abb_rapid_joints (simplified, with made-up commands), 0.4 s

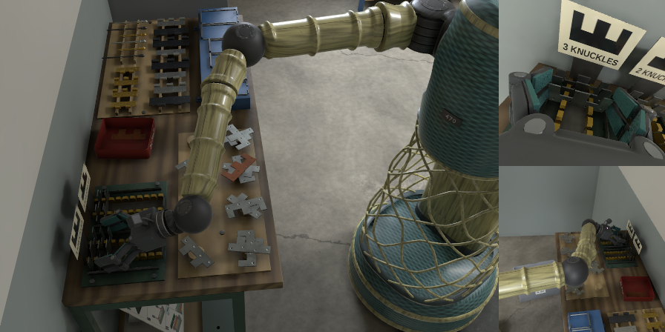R joints 93 29 70 74 28 71 100, 1080 -262 42, 78 -49 -40, -53 -85 1, 99. Torso joints 559. Camera 1198 470 1038, -40 -54 -74, -80 60 -1
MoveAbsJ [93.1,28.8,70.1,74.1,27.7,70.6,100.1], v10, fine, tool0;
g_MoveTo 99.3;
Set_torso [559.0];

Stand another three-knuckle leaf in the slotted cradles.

MoveAbsJ [93.0,28.6,70.0,73.9,27.2,70.7,100.4], v10, fine, tool0;
g_MoveTo 112.0;
